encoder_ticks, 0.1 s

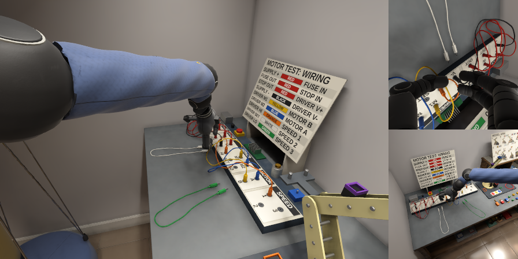R joints 55 41 -73 85 -46 -18 63, 897 -179 100, 38 36 -85, 52 68 52, 19, tips 0 -21 159, 15 21 160, -15 20 160. Torso joints 933. Base. Camera 543 -840 538, 34 81 -47, 92 -39 0
2671,2518,1213,3012,1523,1843,2768,19,0,-21,159,15,21,160,-15,20,160,933,0,0,2048

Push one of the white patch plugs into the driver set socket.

2754,2423,1151,2908,1347,1850,2761,19,0,-22,159,15,21,160,-15,20,160,934,0,0,2048
